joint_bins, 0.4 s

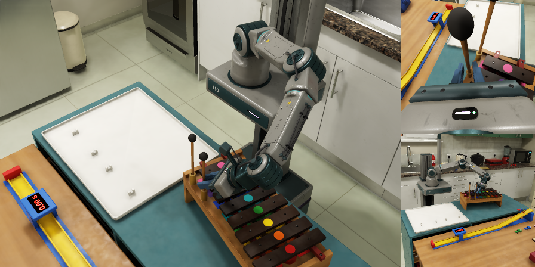R joints -71 69 -56 63 3 82 104, 566 315 207, 22 -74 -64, -95 -31 3, 20. Torso joints 550. Base. Camera 1129 944 1181, -48 -55 -68, -75 66 0

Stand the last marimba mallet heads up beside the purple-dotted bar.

129 131 130 108 129 145 132 87 128 128 128 128
